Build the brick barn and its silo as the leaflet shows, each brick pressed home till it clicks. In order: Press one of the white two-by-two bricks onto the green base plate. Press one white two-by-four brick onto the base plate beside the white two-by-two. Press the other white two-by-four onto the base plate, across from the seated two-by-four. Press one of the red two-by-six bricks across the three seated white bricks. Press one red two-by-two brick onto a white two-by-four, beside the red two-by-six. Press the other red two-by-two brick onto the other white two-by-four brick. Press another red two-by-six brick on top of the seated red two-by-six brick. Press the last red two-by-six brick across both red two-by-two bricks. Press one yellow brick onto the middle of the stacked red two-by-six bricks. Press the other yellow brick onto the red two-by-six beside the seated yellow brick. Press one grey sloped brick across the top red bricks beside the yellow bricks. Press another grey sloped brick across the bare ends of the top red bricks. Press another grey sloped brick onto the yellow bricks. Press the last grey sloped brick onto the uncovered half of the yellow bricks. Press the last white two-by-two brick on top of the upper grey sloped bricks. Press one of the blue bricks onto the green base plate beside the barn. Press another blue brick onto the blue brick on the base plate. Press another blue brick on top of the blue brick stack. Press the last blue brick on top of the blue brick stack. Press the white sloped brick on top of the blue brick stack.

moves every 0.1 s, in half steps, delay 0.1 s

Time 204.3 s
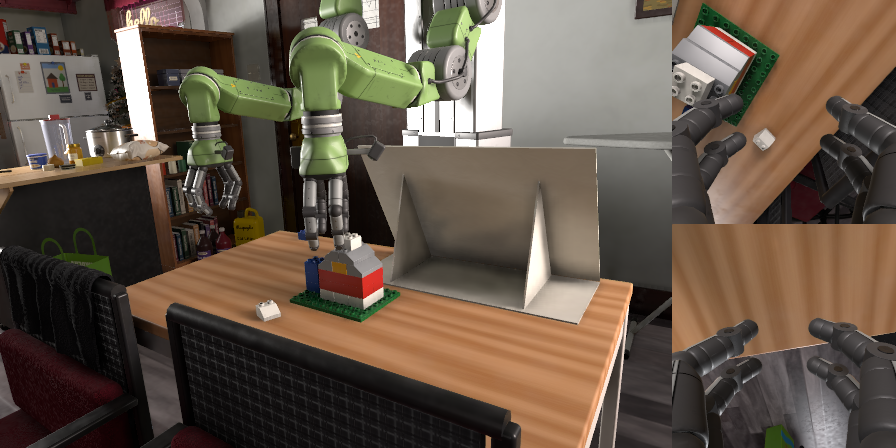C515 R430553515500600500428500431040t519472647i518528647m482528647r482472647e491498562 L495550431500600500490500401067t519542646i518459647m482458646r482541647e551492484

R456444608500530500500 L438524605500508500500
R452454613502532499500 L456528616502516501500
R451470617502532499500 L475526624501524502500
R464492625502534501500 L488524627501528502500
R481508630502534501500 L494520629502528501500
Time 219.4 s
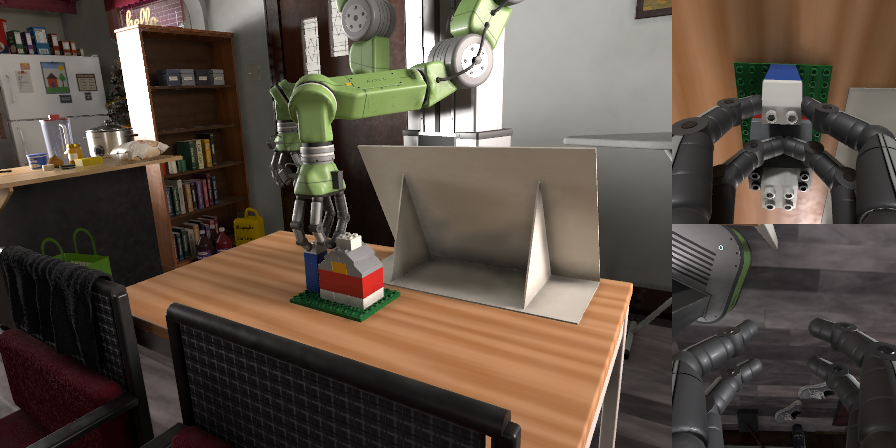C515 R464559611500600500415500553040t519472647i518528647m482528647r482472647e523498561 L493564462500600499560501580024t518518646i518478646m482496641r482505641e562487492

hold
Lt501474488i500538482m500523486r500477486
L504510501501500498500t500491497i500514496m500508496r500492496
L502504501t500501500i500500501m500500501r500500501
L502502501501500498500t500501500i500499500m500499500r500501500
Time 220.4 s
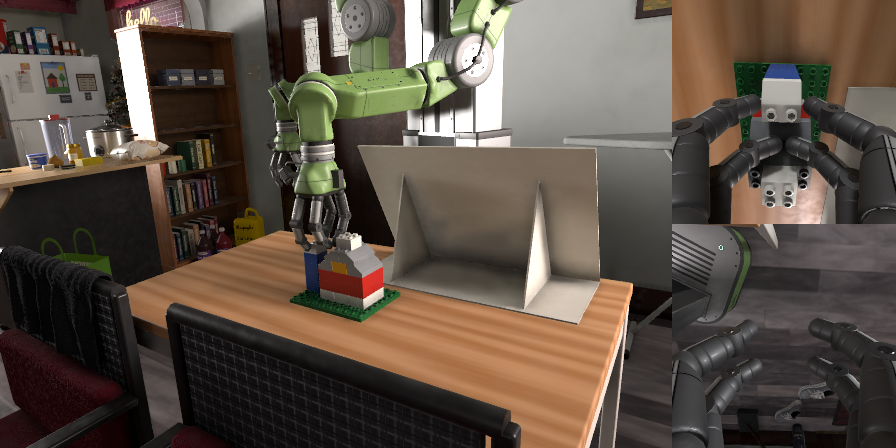C515 R464559610500600500415500553040t519472647i518528647m482528647r482472647e523498561 L493562462500600500560500580040t518527646i518470646m482485643r482515643e563486492

L502430501500510500500t500517500i500482500m500473503r500526503
L502406501500522500500t500516500i500483500m500477501r500523501
L500396500501532498500t500510500i500490500m500485500
L500400500501538498500i500497500r500509500
L500420500500532500500i500502500m500496500
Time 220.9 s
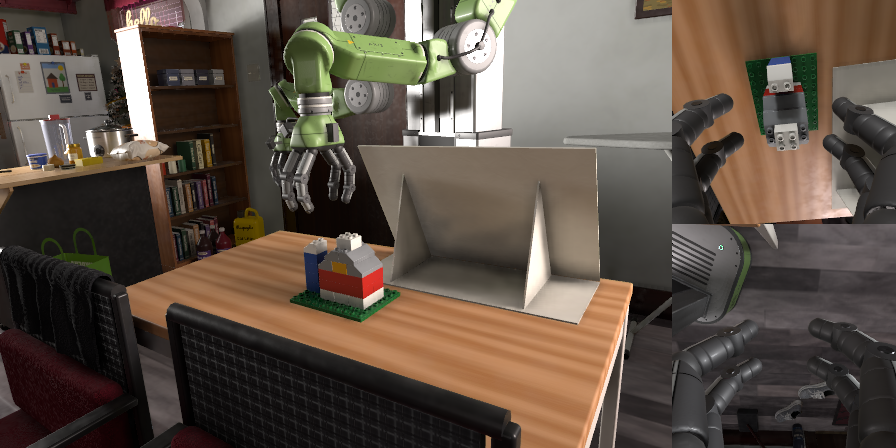C515 R464559610500600500415500553040t519472647i518528647m482528647r482472647e523498561 L493540462499600500574501567081t518547646i518450647m482455646r482545646e564481493

L500446500501522498500i500502500
L500474500501512498500
hold
hold
hold
hold
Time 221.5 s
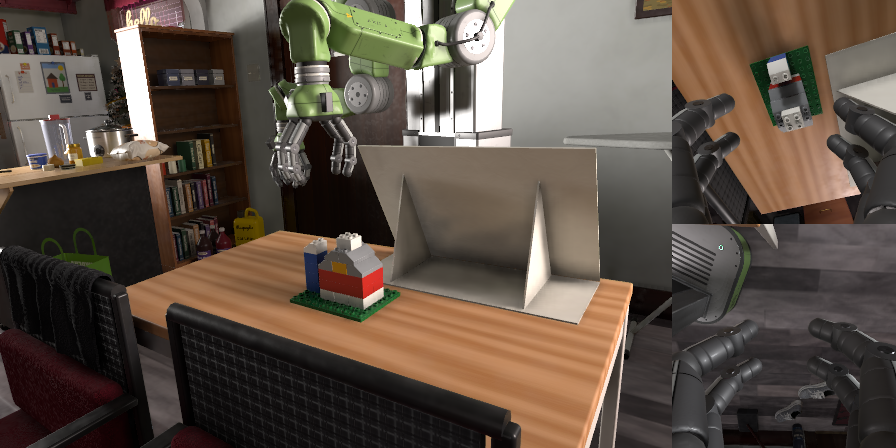C515 R464559610500600500415500553040t519472647i518528647m482528647r482472647e523498561 L493531462500600500583500556080t518548646i518452647m482452646r482548646e563477492

L502498501
hold
hold
hold
hold
hold
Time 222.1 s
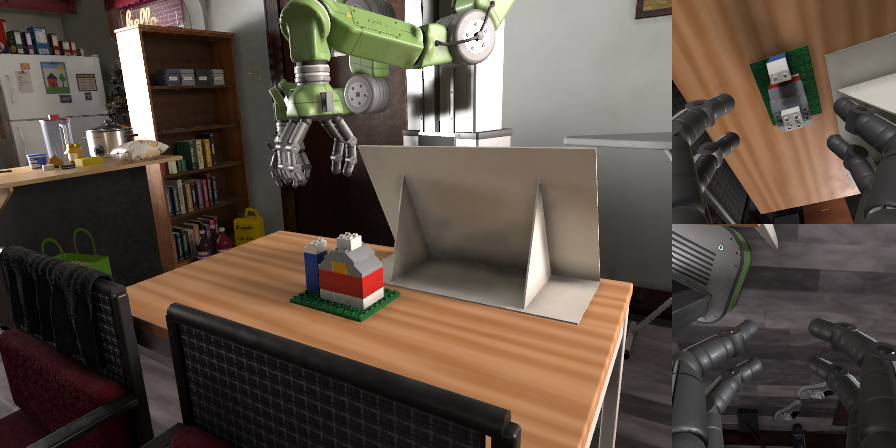C515 R464559610500600500415500553040t519472647i518528647m482528647r482472647e523498561 L493531462500600500583500556080t518548646i518452647m482452646r482548646e563477492

hold
hold
hold
hold
hold
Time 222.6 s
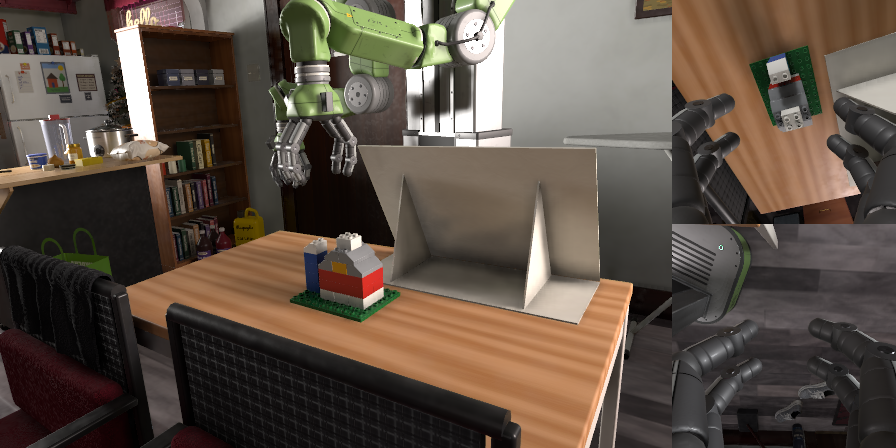C515 R464559610500600500415500553040t519472647i518528647m482528647r482472647e523498561 L493531462500600500583500556080t518548646i518452647m482452646r482548646e563477492

done
